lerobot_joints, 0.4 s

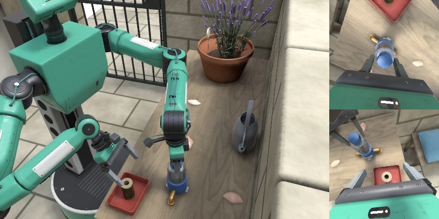R joints 57 53 -53 132 -129 90 53, 547 -218 188, 57 11 -81, 20 -98 1, 110. L joints 89 -1 -87 61 87 -93 99, 668 -93 162, 1 1 -100, -61 80 0, 57. Torso joints 545. Camera 1003 -616 974, -43 61 -66, 84 54 -5
{"right_j1.pos": 57.0, "right_j2.pos": 53.4, "right_j3.pos": -52.7, "right_j4.pos": 131.6, "right_j5.pos": -128.7, "right_j6.pos": 89.7, "right_j7.pos": 53.0, "right_grip.pos": 100, "left_j1.pos": 88.8, "left_j2.pos": -0.9, "left_j3.pos": -86.5, "left_j4.pos": 60.9, "left_j5.pos": 86.5, "left_j6.pos": -92.6, "left_j7.pos": 99.0, "left_grip.pos": 52, "t1.pos": 545.1}

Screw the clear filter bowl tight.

{"right_j1.pos": 57.0, "right_j2.pos": 53.4, "right_j3.pos": -52.7, "right_j4.pos": 131.5, "right_j5.pos": -128.7, "right_j6.pos": 89.6, "right_j7.pos": 53.0, "right_grip.pos": 100, "left_j1.pos": 88.7, "left_j2.pos": -1.1, "left_j3.pos": -86.5, "left_j4.pos": 60.6, "left_j5.pos": 86.7, "left_j6.pos": -92.8, "left_j7.pos": 97.6, "left_grip.pos": 31, "t1.pos": 545.1}
